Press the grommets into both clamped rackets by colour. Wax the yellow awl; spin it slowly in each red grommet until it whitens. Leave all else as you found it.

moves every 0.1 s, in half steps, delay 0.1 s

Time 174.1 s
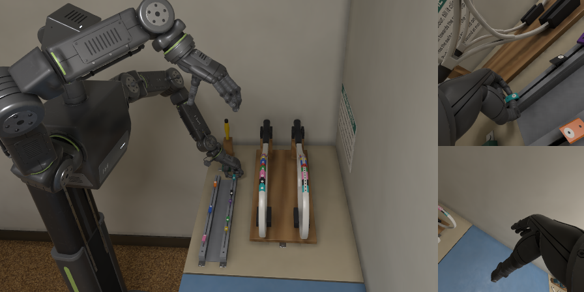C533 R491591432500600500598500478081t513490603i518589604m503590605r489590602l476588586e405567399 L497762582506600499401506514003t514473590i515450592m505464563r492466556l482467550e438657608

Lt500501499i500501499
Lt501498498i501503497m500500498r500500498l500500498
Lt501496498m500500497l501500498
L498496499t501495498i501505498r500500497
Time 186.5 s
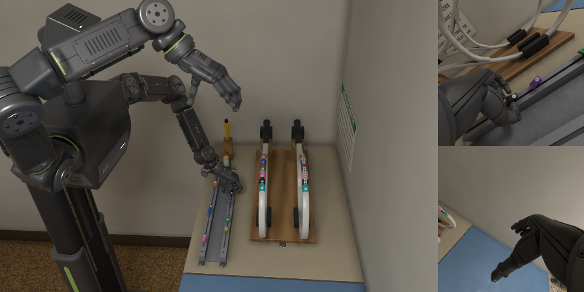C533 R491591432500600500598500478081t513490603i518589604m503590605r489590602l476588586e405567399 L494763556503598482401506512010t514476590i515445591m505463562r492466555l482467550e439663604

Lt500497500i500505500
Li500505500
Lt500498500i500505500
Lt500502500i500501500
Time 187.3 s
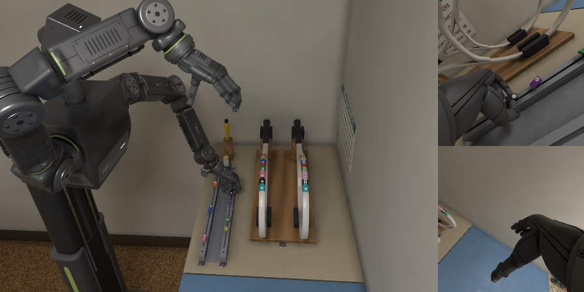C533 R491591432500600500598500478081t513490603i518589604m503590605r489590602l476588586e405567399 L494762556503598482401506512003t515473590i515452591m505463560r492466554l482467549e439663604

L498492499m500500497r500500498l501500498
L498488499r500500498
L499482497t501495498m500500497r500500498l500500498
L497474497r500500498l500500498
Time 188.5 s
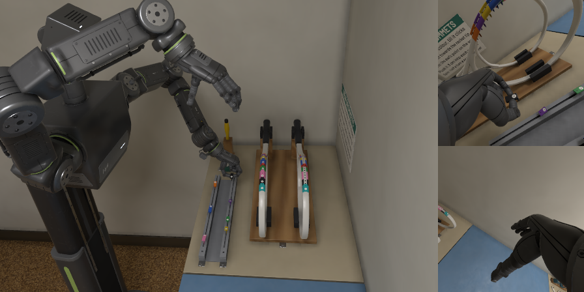C533 R491591432500600500598500478081t513490603i518589604m503590605r489590602l476588586e405567399 L496734550504598482401506512002t514472590i516452591m505462553r492465548l482465543e437648610

L529364434r499499499
L535368428
L545374423e543494482
L556382418
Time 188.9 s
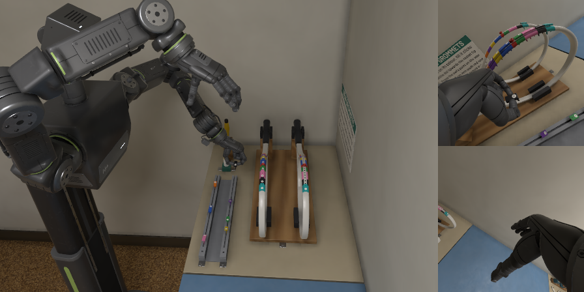C533 R491591432500600500598500478081t513490603i518589604m503590605r489590602l476588586e405567399 L501713540504598482401506512002t514472590i516452591m505462553r491465547l482465543e438643611

L565392415
L577402413
L589416409
L600430409
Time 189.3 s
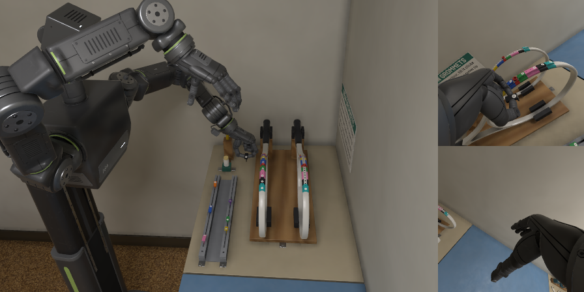C533 R491591432500600500598500478081t513490603i518589604m503590605r489590602l476588586e405567399 L512697527503598482401505512002t514472590i516452591m505462553r491465547l482465543e449644605

L610448410e602512407
L617464413
L624484418
L627502421
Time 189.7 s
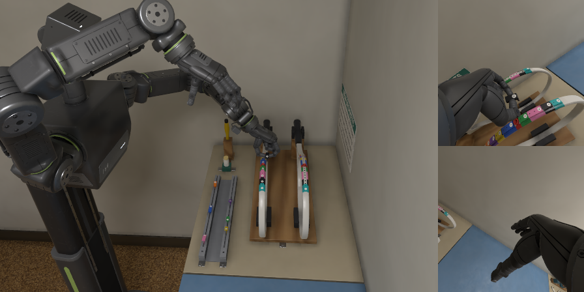C533 R491591432500600500598500478081t513490603i518589604m503590605r489590602l476588586e405567399 L529689513502598482401505512002t514472590i516452591m505462553r491465547l482465543e464647592

L625524431
L619540442
L598552459
L571554475
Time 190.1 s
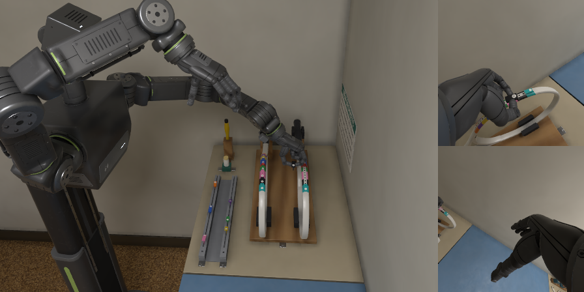C533 R491591432500600500598500478081t513490603i518589604m503590605r489590602l476588586e404567399 L546691503502598482401504513002t514472590i516452591m505462553r491465547l482465543e476649575

L541544487
L518528496
hold
L501506503
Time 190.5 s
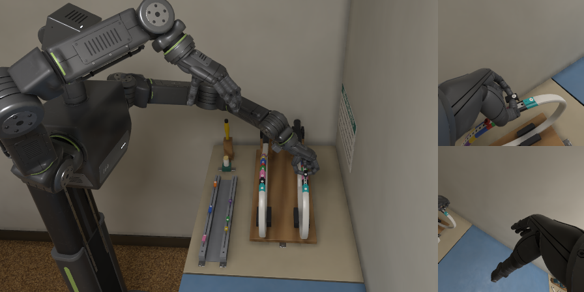C533 R491591432500600500598500478081t513490603i518589604m503590605r489590602l476588586e404567399 L556698500503598482401505512002t514472590i516452591m505462553r491465547l482465543e479652566

hold
hold
hold
hold
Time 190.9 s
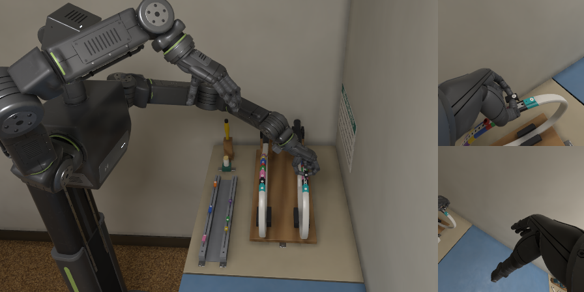C533 R491591432500600500598500478081t513490603i518589604m503590605r489590602l476588586e404567399 L556699500503598482401506512002t514472590i516452591m505462553r491465547l482465543e479653566

hold
hold
L496500501
L495500502
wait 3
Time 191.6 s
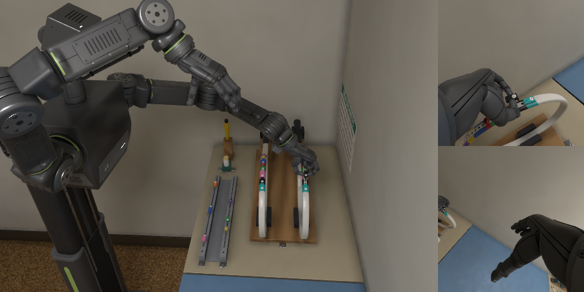C533 R491591432500600500598500478081t513490603i518589604m503590605r489590602l476588586e404567399 L556699500503598482401506512002t514472590i516452591m505462553r491465547l482465543e478653566

Lt502494498i501505499r500499500
L497502501499498496500
L497506501496494492500t502493498i501506498
L496510501
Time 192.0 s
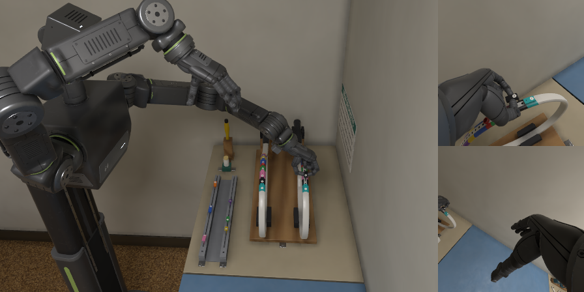C533 R491591432500600500598500478081t513490603i518589604m503590605r489590602l476588586e404567399 L556699500504598482401506512002t515472590i516452592m505462553r491464547l482465543e478653566

L497512501498496495500
L498512499
L498512499
L496514499e502500494
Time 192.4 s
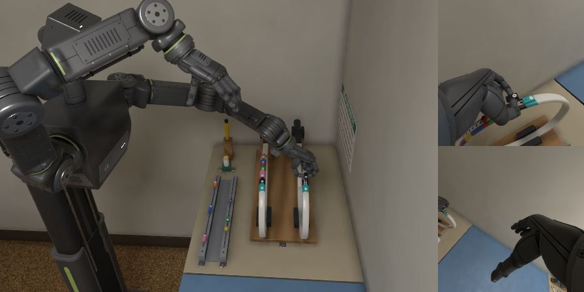C533 R491591432500600500598500478081t513490603i518589604m503590605r489590602l476588586e404567399 L556701500507598481401509509002t516472590i516452592m505462553r491464547l482465543e478655567

L496514499
L497512501
L497512501
L497512501
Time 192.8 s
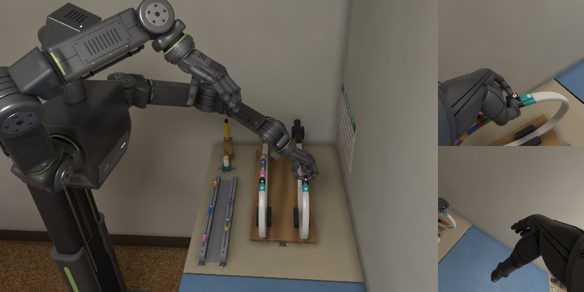C533 R491591432500600500598500478081t513490603i518589604m503590605r489590602l476588586e404567399 L556704500508598481401509509002t516472590i516452592m505462553r491464547l482465543e478655566

L498512499
L498510499t500494497i501507496
hold
hold
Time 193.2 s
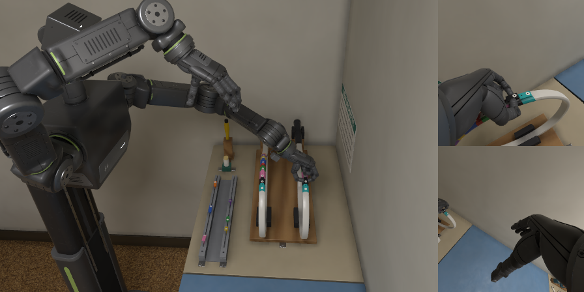C533 R491591432500600500598500478081t513490603i518589604m503590605r489590602l476588586e404567399 L556705500507598481401509509002t516472590i516452592m505462553r491464547l482465543e477656566

hold
L498500499
L497498501
hold
hold
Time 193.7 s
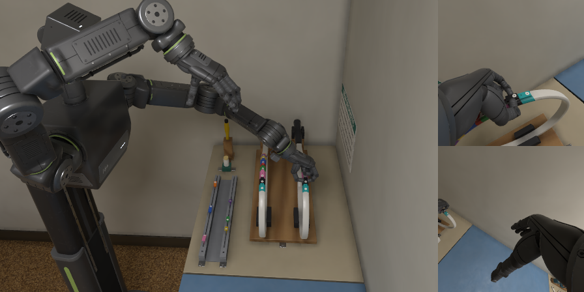C533 R491591432500600500598500478081t513490603i518589604m503590605r489590602l476588586e404567399 L556706500508598481401509509002t515471589i516452592m505462553r491464547l482465543e477656566

hold
hold
Lt500495499
Lt500498499i500503498
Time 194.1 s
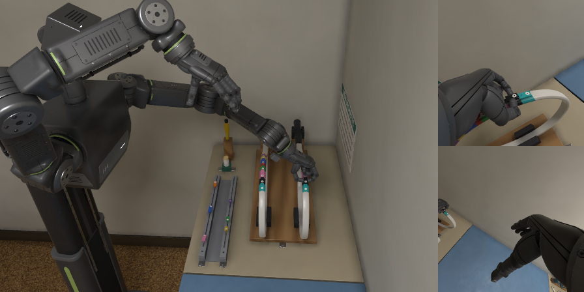C533 R491591432500600500598500478081t513490603i518589604m503590605r489590602l476588586e404567399 L556706500508598481401509509002t515471589i516452592m505462553r491464547l482465543e477656566

Lt500500499i500500501
Lt500501500i500499500
Lt500502500i500498500
Lt500502500i500498499
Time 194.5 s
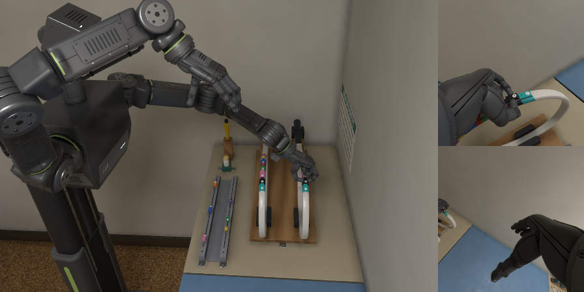C533 R491591432500600500598500478081t513490603i518589604m503590605r489590602l476588586e404567399 L556706500508598481401509509004t515473589i516450593m505462553r491464547l482465543e477656566

Lt500504500i500497499
Lt499509501i499491500m500501504r500500502l500501503
Lt499507501i499492500m500500505r500502505
Lt499503501m500500505r500501503l501502503
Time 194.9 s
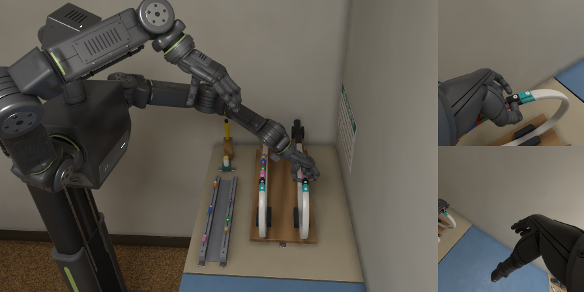C533 R491591432500600500598500478081t513490603i518589604m503590605r489590602l476588586e404567399 L556706500508598481401509509013t515480590i515444592m505463555r491464548l482466545e477656566

Li499498499m500500505r500502503l501502503
Lm500501504r500502503
L498494499
L498486499m500500502r500500502l500500501
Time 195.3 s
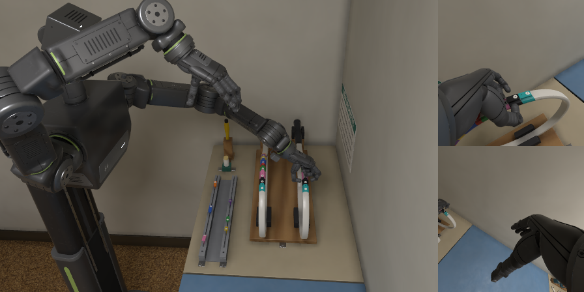C533 R491591432500600500598500478081t513490603i518589604m503590605r489590602l476588586e404567399 L556706500508598481401509509016t514481591i514441591m505464561r491467553l482468548e477656566

L496476499
L484462503
L468444507r500499501l500499501
L437434520
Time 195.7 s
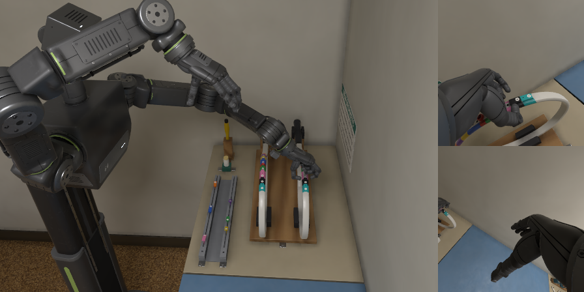C533 R491591432500600500598500478081t513490603i518589604m503590605r489590602l476588586e404567399 L555702500508598481401510509016t514481591i514441591m505463563r491467554l482468549e478655567

L405430531r500500501
L379438545
L363454554e443474603
L356476562501502503500
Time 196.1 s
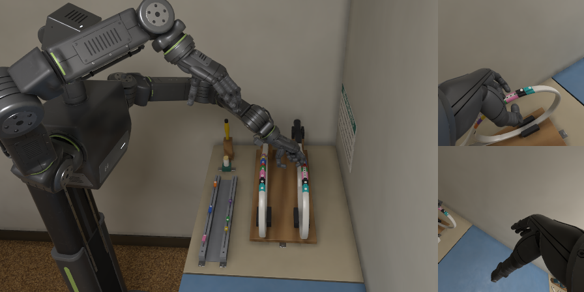C533 R491591432500600500598500478081t513490603i518589604m503590605r489590602l476588586e404567399 L542692505508598481401510509016t514481591i514440591m505463563r492466556l482467550e473652578

L356498568
L360522574
L365546576501502504500
L378568577
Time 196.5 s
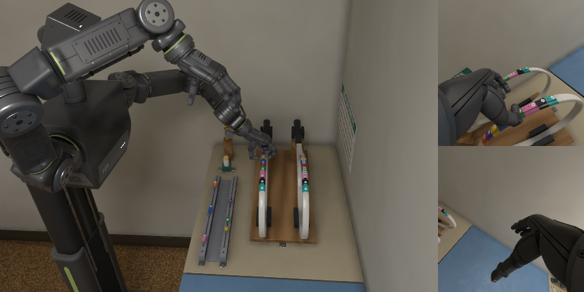C533 R491591432500600500598500478081t513490603i518589604m503590605r489590602l476588586e404567399 L520691516508598481401510510016t514481591i514440591m505463563r492466556l482467550e462648594

L389588576501502504500
L405604574502502505500
L419616570
L432628564
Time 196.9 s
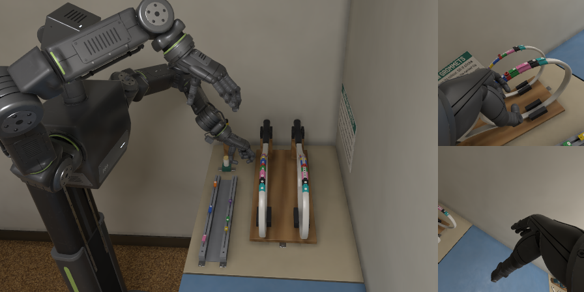C533 R490590432500600500598500478081t513490603i518589604m503590605r489590602l476588586e405567399 L504705528507598481401509511016t514481591i514440591m505463563r492466556l482467550e448647605

L444636560501502503500
L454642556501504503500e482522504
L464646553
L471648545501502503500
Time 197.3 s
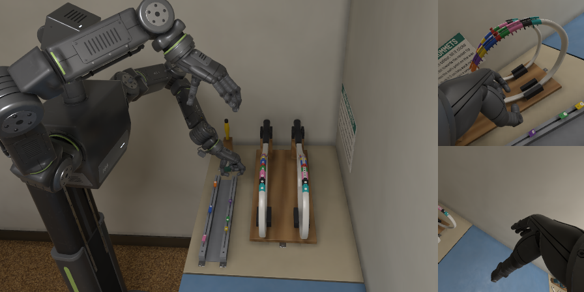C533 R491591432500600500598500478081t513490603i518589604m503590605r489590602l476588586e405567399 L496727537505598482401507512016t514481591i514440591m505463563r492466556l482467550e441649608

L478648537
L483634528
L489614519
L492586510
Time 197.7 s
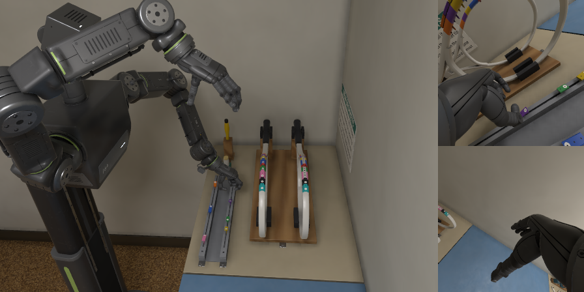C533 R491591432500600500598500478081t513490603i518589604m503590605r489590602l476588586e405567399 L493747543504598482401506512016t514481591i514440591m505463563r492466556l482467550e441657605

L494564504t500499500
L497546501t500498500
L498534499t500497499i500503499m500500499r500500499
L498524499t500498500i500502501m500500499r500499500
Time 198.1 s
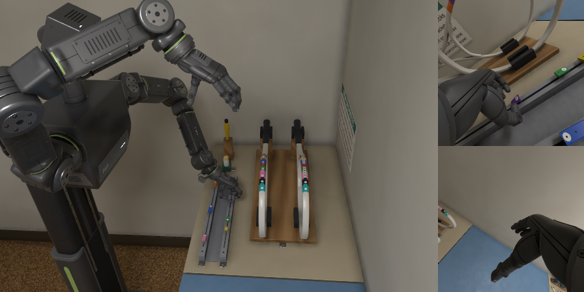C533 R491591432500600500598500478081t513490603i518589604m503590605r489590602l476588586e405567399 L492759544504598482401506512015t514480591i514440591m505463563r492466556l482467550e441665602

L498514499i500501500r500499500
L498506499t500497499i500503499m500500499r500500499l501500499
L498502499t500501500i500501500m500500501r500501500l501500500
Lt500499499i500503499m500501500
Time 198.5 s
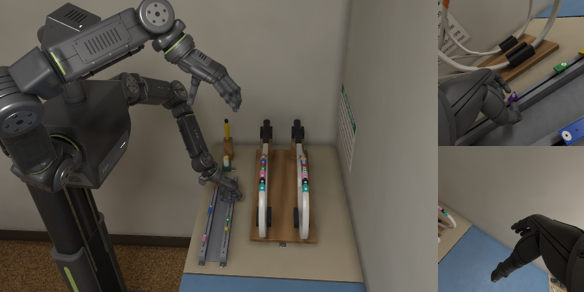C533 R491591432500600500598500478081t513490603i518589604m503590605r489590602l476588586e405567399 L492762544504598482401506512011t514477590i514444591m505463561r492466555l482467549e441667601

Lt500500501i500500501m500500501r500500501l500500501
Lt500498500i500502500r500499500
Lt500501500i500500501
Lt500501500
Lt500501500
Lr500501500
L499498497
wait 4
Lt500498500i500503500
Lt500495500i500505500
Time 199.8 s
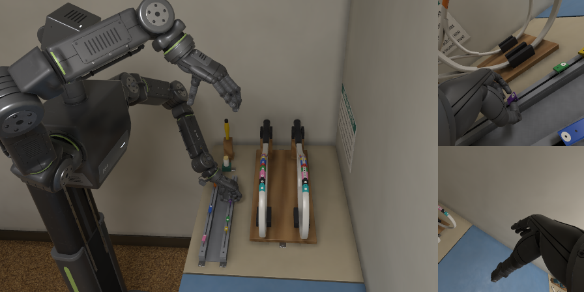C533 R491591432500600500598500478081t513490603i518589604m503590605r489590602l476588586e405567399 L492763544504598482401506512011t514477590i515445592m505463562r492467555l482467550e441668600

Li500505500
Li501505500
Lt500498500i501505500
Lt500503500i500502500
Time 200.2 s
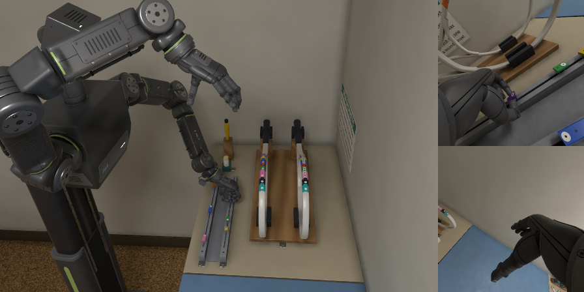C533 R491591432500600500598500478081t513490603i518589604m503590605r489590602l476588586e405567399 L492763544504598482401506512004t514473590i515450592m505463562r492467555l482467550e441668600

Lt500500499i500502498m500500499l500500499
L498498499t501496498i501504497m500500497r500500498l500500498
Lt501495498l501500498
L496492499t501494498i501505498m500500497r500500497l501500498
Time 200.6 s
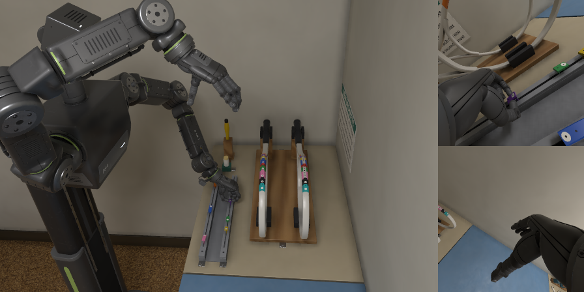C533 R491591432500600500598500478081t513490603i518589604m503590605r489590602l476588586e405567399 L492763544504598482401506512003t514474590i516452591m505463561r492467555l482467549e441668600

L498488499m500500497l501500498
L498480499r500500498
L498474499m500500497r500500498l500500498
L498456499r500500498
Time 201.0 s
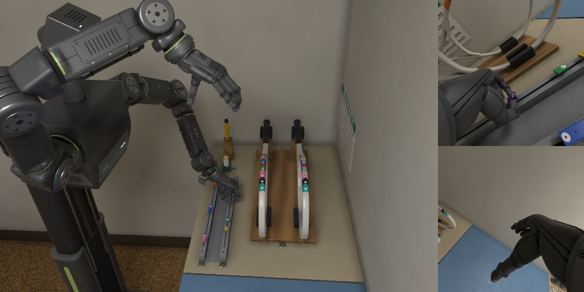C533 R491591432500600500598500478081t513490603i518589604m503590605r489590602l476588586e405567399 L492761544504598482401506512002t515473590i516452591m505463557r492467552l483467547e441667601

L500436500
L503404499m500500498r500500498l500499498e504434529
L507378498
L513360498499502502500
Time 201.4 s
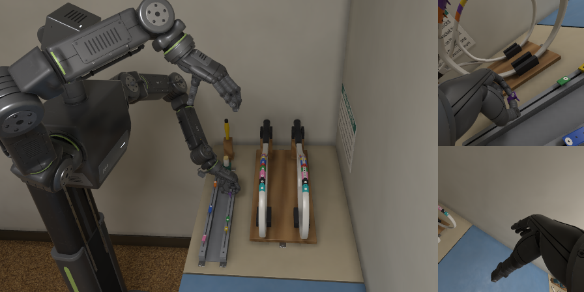C533 R491591432500600500598500478081t513490603i518589604m503590605r489590602l476588586e405567399 L493750544504598482401506512002t515473590i516452591m505463554r492467549l482466544e441661604

L518352496m500499499r500499499l500499499
L527348497
L534348495500500500500
L545350493
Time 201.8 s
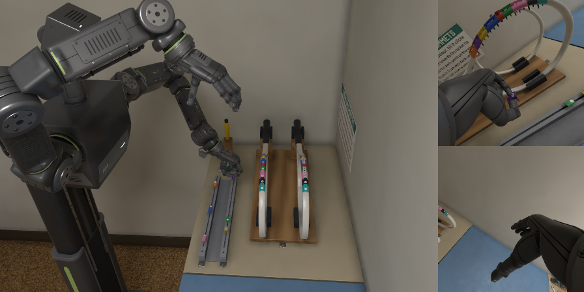C533 R491591432500600500598500478081t513490603i518589604m503590605r489590602l476588586e405567399 L496727544503598482401506513003t515473590i516452591m505462553r492466548l482465543e439647610

L556356493r500499499
L571364492
L585372489
L603388487
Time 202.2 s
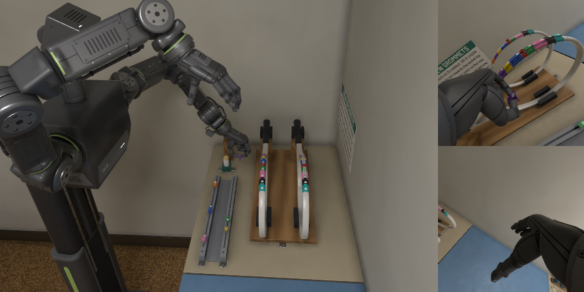C533 R491591432500600500598500478081t513490603i518589604m503590605r489590602l476588586e405567399 L506705543504598483401506512003t515473590i516452591m505462553r492465547l482465543e438639611

L614404484r499499499
L628426483e578514456
L638448483
L645474481
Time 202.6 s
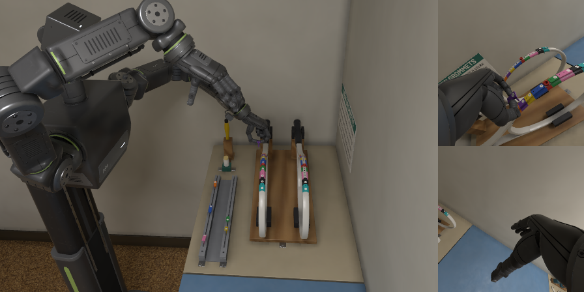C533 R491591432500600500598500478081t513490603i518589604m503590605r489590602l476588586e405567399 L522692541503598482401505512003t515473590i516452591m505462553r491465547l482465543e446640607

L648498480
L644524480
L635542481
L605554485
